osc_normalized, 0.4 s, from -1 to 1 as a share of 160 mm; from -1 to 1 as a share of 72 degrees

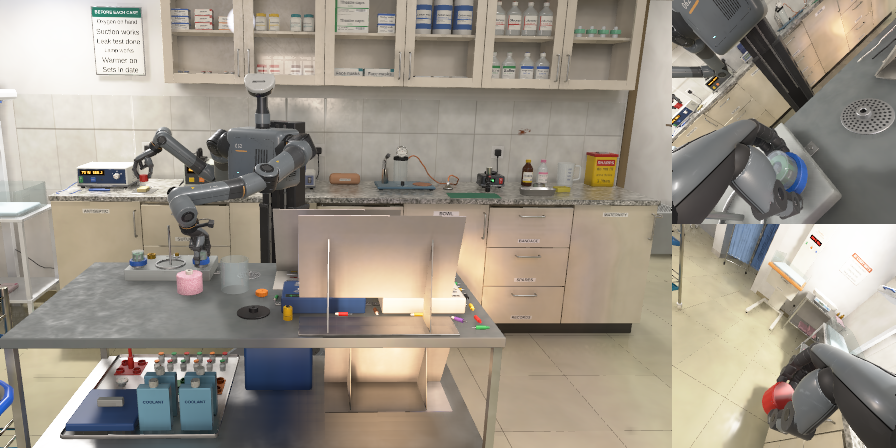R 86 -677 222, 0 0 -100, 45 -90 0, 32, tips 17 21 123, 26 70 125, 6 69 125, -14 43 57. L 603 118 67, 1 -1 -100, 92 39 1, 52, tips 16 -12 123, 27 -81 125, 6 -80 124, -14 -43 56. Base. Camera 2041 1393 656, -86 -45 -24, -46 89 2

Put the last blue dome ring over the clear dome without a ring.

[0.000, 0.000, 0.000, 0.000, 0.000, 0.000, 0.63, 0.000, 0.000, 0.000, 0.000, 0.000, 0.000, 0.000, 0.000, 0.000, 0.000, 0.000, 0.000, 0.000, -0.002, 0.001, 0.003, 0.007, 0.083, -0.28, 0.004, 0.038, 0.000, 0.001, -0.032, 0.000, 0.000, -0.040, 0.000, -0.001, 0.007, 0.019, 0.000, 0.000, 0.000]
